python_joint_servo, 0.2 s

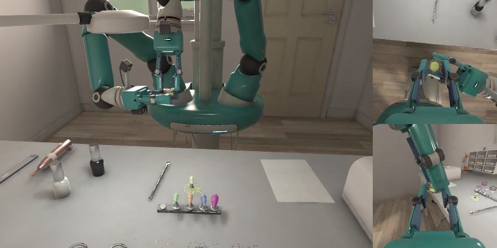R joints 15 39 115 90 78 20, 522 -74 119, 34 93 14, 94 -34 0, 28. L joints -42 40 77 -32 65 -124, 522 -74 151, 35 2 -94, 5 -100 0, 30. Torso joints 353. Camera 1162 48 331, -91 -11 -41, -11 99 -2
right.servo_j([0.254, 0.676, 2.008, 1.577, 1.360, 0.345])
right.gripper.move(0.028)
left.servo_j([-0.734, 0.696, 1.337, -0.558, 1.139, -2.172])
left.gripper.move(0.030)
torso.move(0.353)

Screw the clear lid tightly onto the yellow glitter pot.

right.servo_j([0.256, 0.676, 2.008, 1.577, 1.362, 0.344])
right.gripper.move(0.000)
left.servo_j([-0.732, 0.696, 1.336, -0.559, 1.141, -2.173])
left.gripper.move(0.000)
